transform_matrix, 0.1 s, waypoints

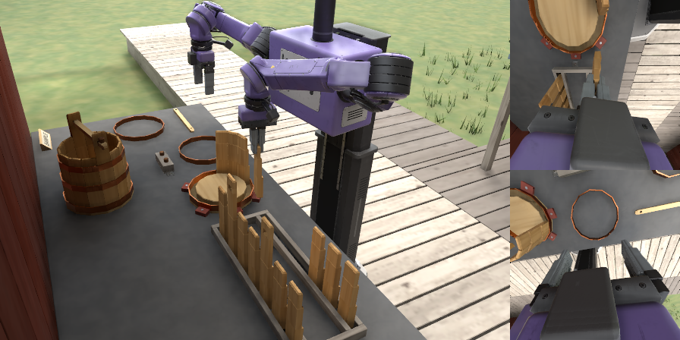R 330 -249 1053, 0 0 -100, -16 -99 0, 94. L 373 123 1001, 0 1 -100, -94 34 1, 8. Base. Camera 1002 1007 1595, -49 -70 -52, -82 57 1
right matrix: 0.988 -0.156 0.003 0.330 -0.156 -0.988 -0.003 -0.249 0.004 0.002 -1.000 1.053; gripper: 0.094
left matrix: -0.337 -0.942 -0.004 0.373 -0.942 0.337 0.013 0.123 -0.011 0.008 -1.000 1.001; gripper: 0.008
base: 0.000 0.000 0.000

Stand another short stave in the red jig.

right matrix: 0.988 -0.156 0.004 0.329 -0.156 -0.988 -0.001 -0.249 0.004 0.000 -1.000 1.053
left matrix: -0.334 -0.943 -0.003 0.355 -0.943 0.334 0.004 0.056 -0.002 0.004 -1.000 0.993; gripper: 0.000
base: 0.001 0.000 0.000
